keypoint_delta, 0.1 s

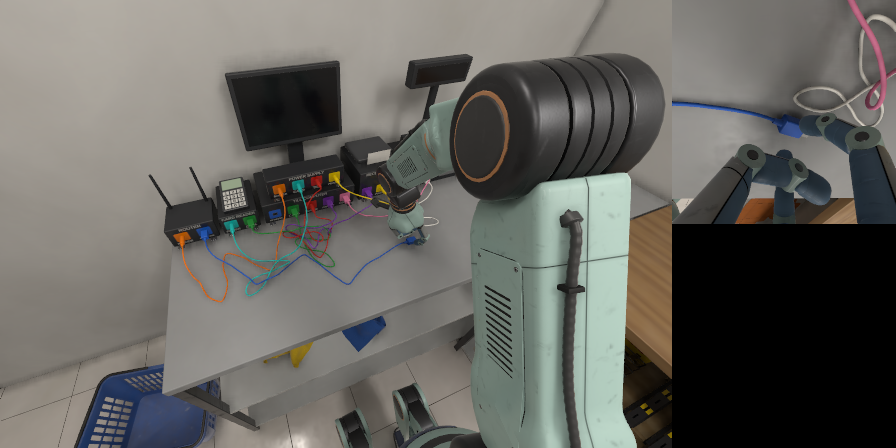R 208 573 480, 29 95 10, 89 -31 34, 36, tips 0 29 102, 22 12 146, -21 13 146. Base. Head -21 47. Camera 603, 0 73 68, 100 0 0

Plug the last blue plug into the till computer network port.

R498504501500500501500500499t500500500i500500500m500501499 B500500500
